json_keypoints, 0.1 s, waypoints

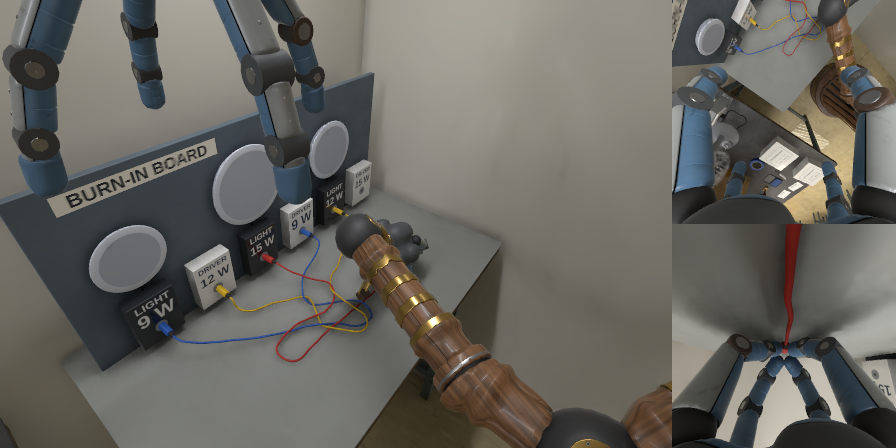R 707 -187 22, 10 -74 -67, 77 -37 52, 11, tips 0 -17 176, 17 3 177, 0 14 175, -13 0 175. L 619 279 501, 0 0 -100, 0 -100 0, 195, tips 0 110 179, 110 0 179, 0 -110 179, -110 0 179. Camera 347 397 616, 57 -55 -60, -68 -73 2
{"right": {"points": [694.7, -98.8, 102.7, 694.8, -181.5, 14.4, 718.3, -192.9, 30.4], "thumb": [0.0, -16.6, 176.2], "index": [16.9, 3.3, 176.9], "middle": [-0.2, 13.7, 175.0], "ring": [-13.3, 0.0, 175.2]}, "left": {"points": [619.0, 279.6, 620.7, 618.8, 171.6, 500.9, 618.6, 387.0, 500.5], "thumb": [0.0, 109.8, 178.8], "index": [109.8, 0.0, 178.8], "middle": [0.0, -109.9, 178.8], "ring": [-109.8, 0.0, 178.8]}}

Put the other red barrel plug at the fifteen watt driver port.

{"right": {"points": [694.5, -96.1, 100.9, 698.8, -180.5, 15.2, 714.1, -188.0, 25.6], "thumb": [0.0, -8.1, 171.9], "index": [0.7, -0.3, 168.1], "middle": [-0.3, 1.6, 168.3], "ring": [-1.2, 0.0, 168.5]}, "left": {"points": [619.3, 279.8, 620.4, 619.3, 172.0, 500.5, 619.0, 387.4, 500.3]}}
